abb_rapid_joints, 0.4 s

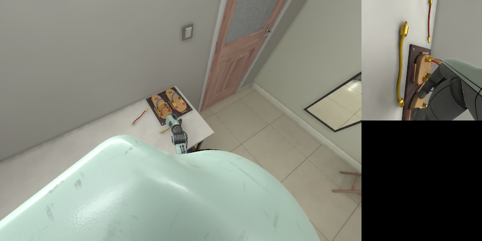R joints -52 -14 115 3 -39 -71, 401 371 879, 80 16 -58, -20 98 -1, 11, tips 19 35 148, 21 77 150, 8 53 89, -14 48 79. Torso joints 690. Base. Head 43 60. Camera 79 45 1653, 37 34 -87, 68 -74 0
MoveAbsJ [-51.5,-14.4,115.4,3.3,-38.7,-70.9], vmax, fine, tool0;
g_MoveTo 11.4;
Set_thumb [19.3,34.6,148.5];
Set_index [20.9,77.3,150.3];
Set_middle [8.3,52.9,89.3];
Set_ring [-13.6,48.2,79.5];
Set_torso [689.7];
Set_base [0.0,0.0,0.0];
Set_head [42.5,60.1];

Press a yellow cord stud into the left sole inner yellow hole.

MoveAbsJ [-51.6,-14.2,108.1,2.4,-30.4,-70.7], vmax, fine, tool0;
Set_thumb [19.4,34.5,148.5];
Set_index [20.8,77.3,150.3];
Set_middle [8.3,53.0,89.0];
Set_ring [-13.6,48.1,79.5];
Set_base [0.1,0.0,0.0];
